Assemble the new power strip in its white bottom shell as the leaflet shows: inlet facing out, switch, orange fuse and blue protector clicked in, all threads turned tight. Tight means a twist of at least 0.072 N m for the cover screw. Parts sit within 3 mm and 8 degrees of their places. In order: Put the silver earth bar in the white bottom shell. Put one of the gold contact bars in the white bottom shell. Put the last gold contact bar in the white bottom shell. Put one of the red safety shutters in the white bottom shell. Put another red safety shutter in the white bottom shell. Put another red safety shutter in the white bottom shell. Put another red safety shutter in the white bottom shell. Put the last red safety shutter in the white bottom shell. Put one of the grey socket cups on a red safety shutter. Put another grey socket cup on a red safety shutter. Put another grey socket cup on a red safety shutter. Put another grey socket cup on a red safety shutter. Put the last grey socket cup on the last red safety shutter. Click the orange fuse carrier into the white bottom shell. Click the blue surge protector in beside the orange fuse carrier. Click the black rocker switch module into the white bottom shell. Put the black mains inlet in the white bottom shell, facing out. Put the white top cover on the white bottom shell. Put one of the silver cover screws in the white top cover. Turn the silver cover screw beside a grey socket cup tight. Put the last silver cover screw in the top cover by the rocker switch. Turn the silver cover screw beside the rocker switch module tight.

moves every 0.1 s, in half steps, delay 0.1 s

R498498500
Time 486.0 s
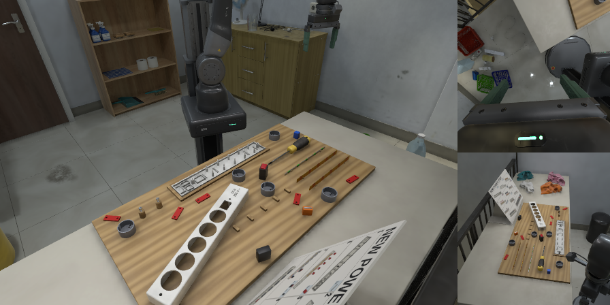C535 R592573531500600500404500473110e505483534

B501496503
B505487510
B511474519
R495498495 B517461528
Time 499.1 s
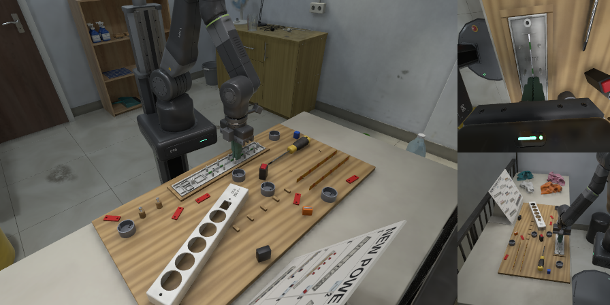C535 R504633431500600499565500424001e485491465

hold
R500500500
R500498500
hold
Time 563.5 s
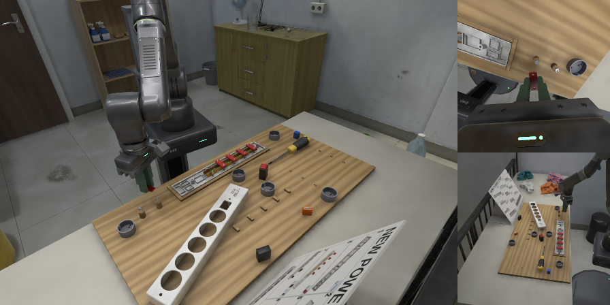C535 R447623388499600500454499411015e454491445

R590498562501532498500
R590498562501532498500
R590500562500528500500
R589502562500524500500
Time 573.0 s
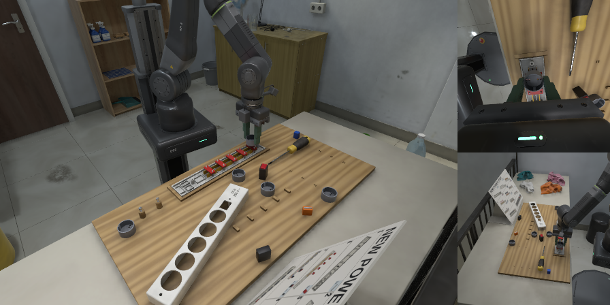C535 R517625442500600501564501424040e483488476

hold
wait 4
R499500502
hold
hold
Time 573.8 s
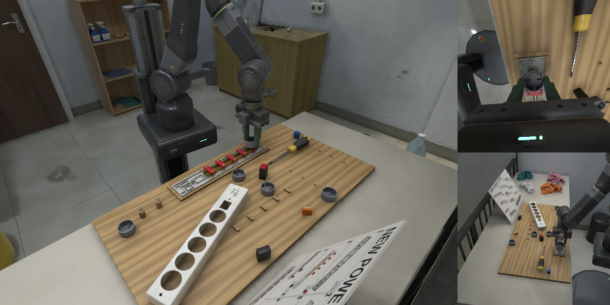C535 R518625442500600500565500424040e483488476

hold
R497502501
R497504501
R497506501
R499506502
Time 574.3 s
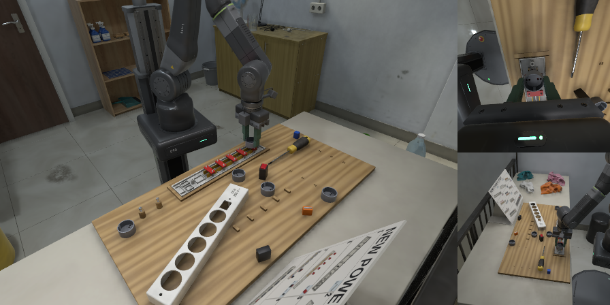C535 R517626442500600500565500424040e483488476

R497506501
hold
R498502499
hold
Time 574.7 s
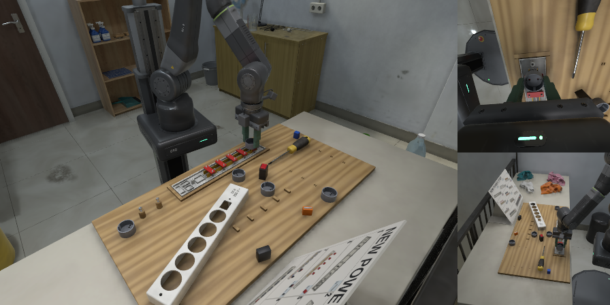C535 R517627442500600500565500424040e484489475

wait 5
R498500499500500500510
R498500499500500500509
hold
hold
hold
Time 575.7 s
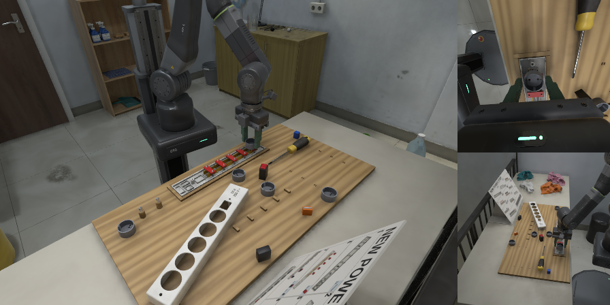C535 R517627442500600501565500424049e484489475

R499498502
hold
hold
hold
R498482499
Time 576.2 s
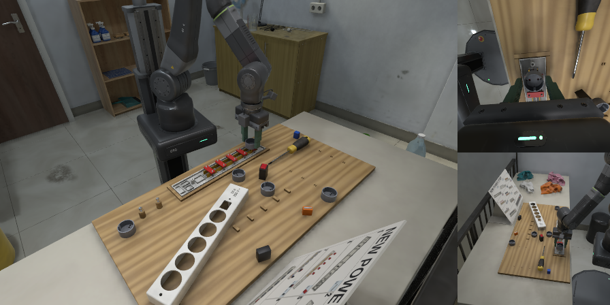C535 R517627442500600500565500424049e484489475

R501466498498502499500
R511460485498516499500
R525464468500530500503
R548476442500540500500
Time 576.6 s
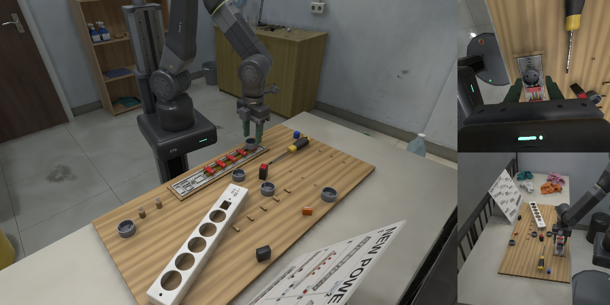C535 R519620440500600500558500419049e480487477

R566488422500546500500
R574496413500554500500
R572498412500564500500
R572500412500570500500
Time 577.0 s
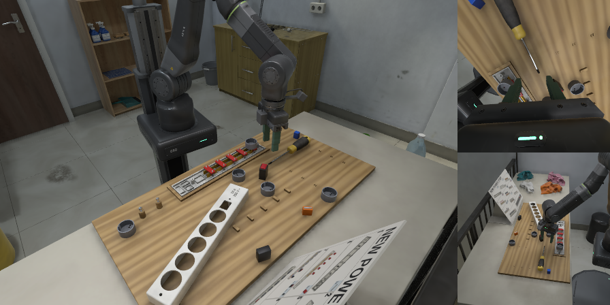C535 R535618421500600500518500402052e490493467

R572500412498572499500
R572500414498574499500
R572498414498574499500
R572500414499568497500
